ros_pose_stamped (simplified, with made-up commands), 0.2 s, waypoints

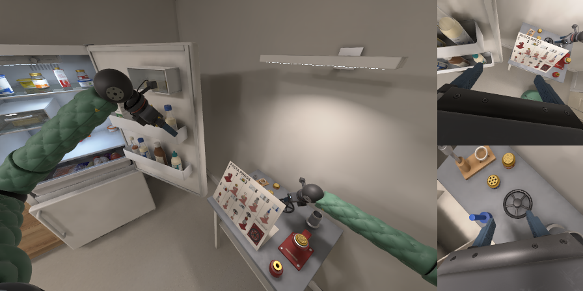R 779 -299 943, 47 13 -87, 25 -97 -1, 66. L 617 321 1437, 52 -28 -81, -56 -82 -8, 110. Base. Camera 149 18 1684, 83 16 -54, 19 -98 0
right_pose: {position: {x: 0.7789, y: -0.2988, z: 0.9426}, orientation: {x: -0.960, y: -0.119, z: -0.249, w: 0.035}}
right_gripper: {position: 0.0659}
left_pose: {position: {x: 0.6174, y: 0.3215, z: 1.4374}, orientation: {x: 0.905, y: -0.291, z: 0.307, w: 0.056}}
left_gripper: {position: 0.1100}
base: {forward: 0.0000, left: 0.0000, turn_left: 0.000}

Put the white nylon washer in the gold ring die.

right_pose: {position: {x: 0.8341, y: -0.2817, z: 0.9318}, orientation: {x: -0.957, y: -0.136, z: -0.252, w: 0.040}}
left_pose: {position: {x: 0.6182, y: 0.3219, z: 1.4370}, orientation: {x: 0.905, y: -0.291, z: 0.306, w: 0.056}}
base: {forward: 0.0001, left: -0.0001, turn_left: 0.000}
